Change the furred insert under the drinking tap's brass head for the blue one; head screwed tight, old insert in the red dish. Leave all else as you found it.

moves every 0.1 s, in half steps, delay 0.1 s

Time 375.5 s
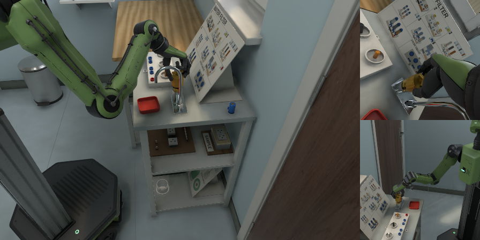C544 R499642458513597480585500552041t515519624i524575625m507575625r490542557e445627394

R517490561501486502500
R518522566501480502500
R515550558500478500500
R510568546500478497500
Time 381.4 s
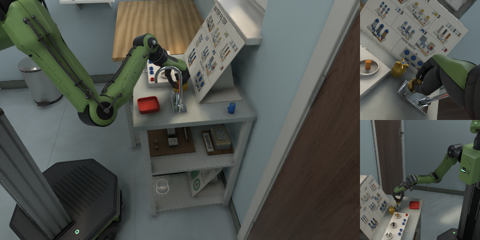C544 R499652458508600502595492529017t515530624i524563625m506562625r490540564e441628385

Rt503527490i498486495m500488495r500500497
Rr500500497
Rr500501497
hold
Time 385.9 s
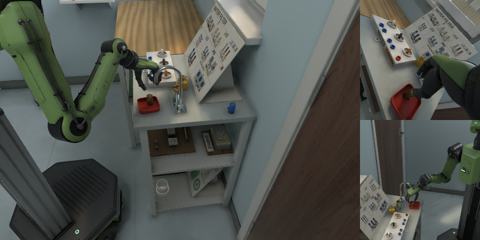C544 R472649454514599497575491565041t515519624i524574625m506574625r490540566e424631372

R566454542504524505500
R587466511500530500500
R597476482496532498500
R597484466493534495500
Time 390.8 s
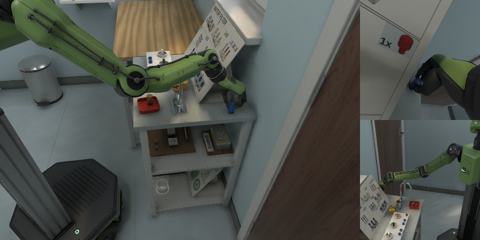C544 R554662437508600497598492485018t515529624i524562626m506561625r490540559e465611399

R481450505496504501500
R452440511
R424444519496500501500t502511497i498492497m500496498r500501499
R410446523496494501500t502512497i498491497
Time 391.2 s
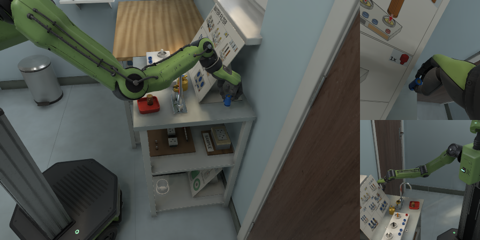C544 R547652439508600494598492483018t515529624i524562626m506561625r490541557e465612396

R407448525496488501500t502514496m500495498r500501499
R404454528494482502500t502515496
R400460533494474502500r500501499
R400470542497468503500i499491497
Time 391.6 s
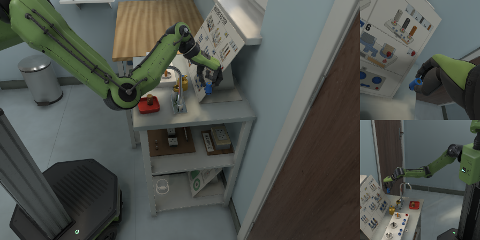C544 R527641444509599491599491493017t515529624i524562626m506560625r490543556e460616390

R399482547501466502500
R402494551504464502500
R410506551508466504500
R438524538508476504500
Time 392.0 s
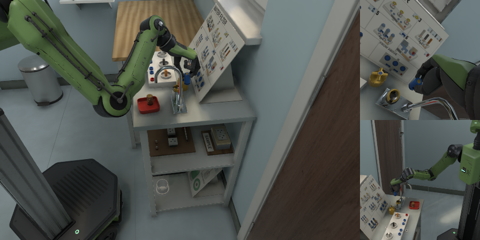C544 R504638455510599496597491521017t515529624i524561625m506560625r490543555e449624389

R467536522507486502500
R486528509504492502500
R495512504
hold
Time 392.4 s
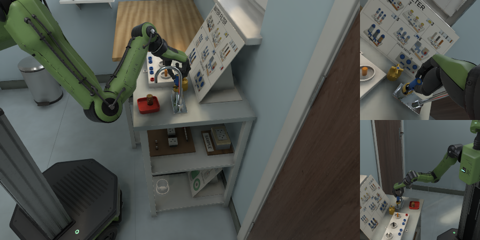C544 R499643457509600500596491528017t515529624i525561625m506560625r490543555e445626387

hold
hold
hold
R500504500t503518494i497489496m500494497
R500510500t503519494i497488496
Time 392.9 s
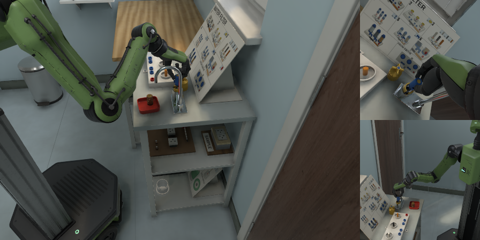C544 R499643457509600500596491528017t515529624i524561625m506560625r490543555e444626388

R500514500t503520494i497487496m500492497
R500514500i498487496
R500514500499494498500t502517495i498488496m500494498
R498516501499490496500t502514496i499490497m500496499
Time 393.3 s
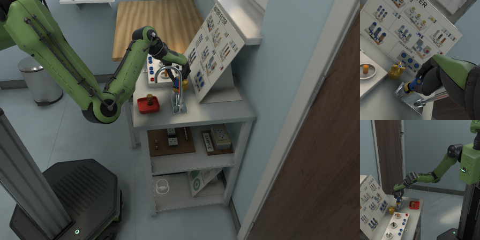C544 R499646457509600500596492528017t515529624i524562626m506560625r490543555e443627387

R497516500499488496500
R500516500497490497500i498490497
R502510499500502503500m500495498
R502506499504514507500
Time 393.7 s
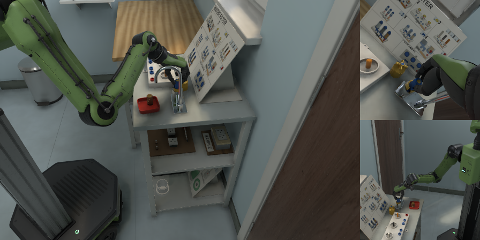C544 R499649458511599499593490535017t515529624i524562626m506561625r490543555e442627385

R503506497506520511500t502515496i498489496m500494497
R503504497506522511500t502517495i498488496m500493497
R503504495506524511500t503519494i498487495m500492496
R502504496505520509500i497487495
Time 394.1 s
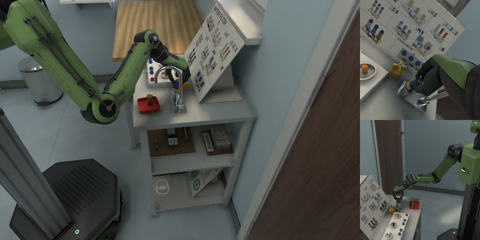C544 R500649458504600503598495521017t514530624i524562626m506561625r490543555e443627387

R500504497501506502500t504520494
R499504498496490495500
R499506498494482492500
R499506498495482491500
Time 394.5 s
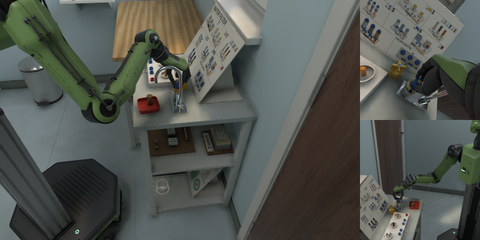C544 R500650457504600503598495521017t514529624i523562625m507560625r490543555e443627388

R499506498496488495500
hold
hold
R502506499500500500500
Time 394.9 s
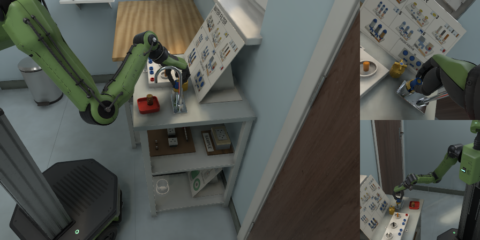C544 R499650457507600501596493528017t515529624i523562626m506560624r490543555e442627386

hold
hold
R500504500t501510497i499493498m500496499
R497500503500498500500t500501500i500499500m500499500
Rt500498500i500501500m500501500
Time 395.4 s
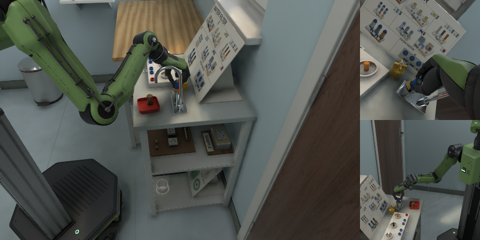C544 R499650457507600501596493528017t515529624i523562626m506560625r490543555e442627386

R498498501t500497500i500503500m500503500
R498488501500502500500t500497500i499504500m500504500
R498478501500506500500t500497500m500504500
R497476500t500499500i500502500
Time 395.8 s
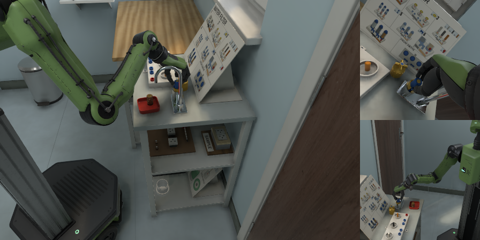C544 R499649458507600501596493528024t515526624i523565626m506564625r490543555e442628386

R494480499500504500500i501502500m500503500r500498504
R485488497m500503500r500497506
R476494494500498500500r500498508
R478502495500496500500
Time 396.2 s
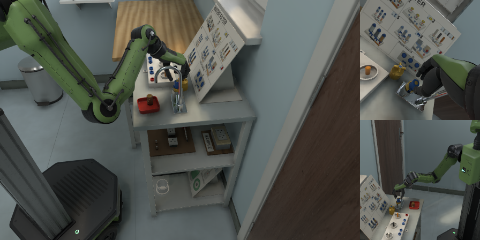C544 R497645457507600502596493525028t515525624i524568626m506567625r490541559e443627387

R485506497r500500504
R492508499500498500500
R497510500500498500500
R499514498500498500500r500500501
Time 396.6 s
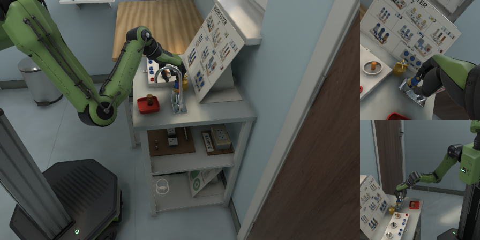C544 R494646456507600502596493528029t515525624i524569626m506568625r490540565e441628385

R497518497
R499520496498498501500
R501528494m500500501
R501534494497498503500i500500499
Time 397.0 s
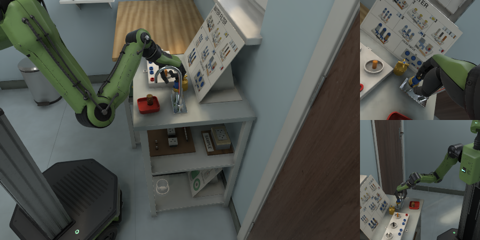C544 R494647456507600503595492529029t515525624i524569626m506569625r490540566e440628384

R498540494495496504500m500501501
R495544491
R493544488i500500501m500501502
R497544487
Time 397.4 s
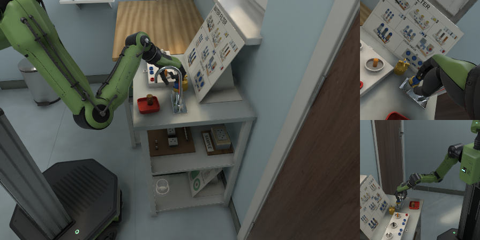C544 R494649456509599504594490532029t515525624i524570624m506569624r490540566e439628381

R501542489495504507500i500498501
Ri500497501m500502503
R501538494494502508500
Rm499503503
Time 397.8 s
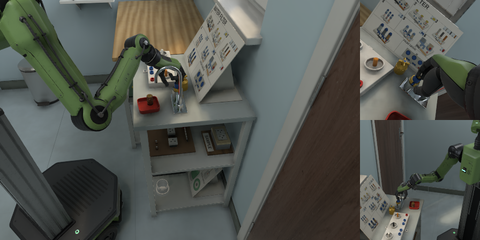C544 R494649456510599505594489532029t515525624i524570625m507568624r490540566e439627380

hold
Rm499504503
Ri500498501
R499538493m499505503
R502528496m500505503
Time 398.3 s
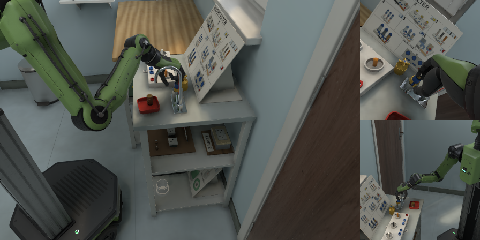C544 R494649456510599505594488532028t515525624i524569626m506567625r490540566e439628380

R502526496i500497500m500505503
hold
R499526496495502507500i499498499m500506502
Rm500507502
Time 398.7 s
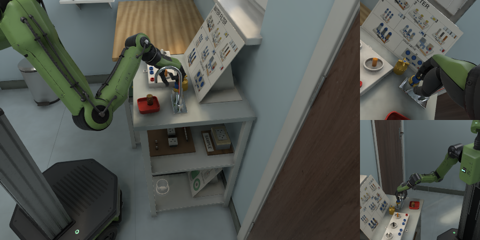C544 R494649456510599504594489532028t515525624i524569626m506567625r490540566e439628380

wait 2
R500520497
R502514499497504505500i499496499m501507502
R501502502
R501490504495504504500t500496500i499501499m501512502
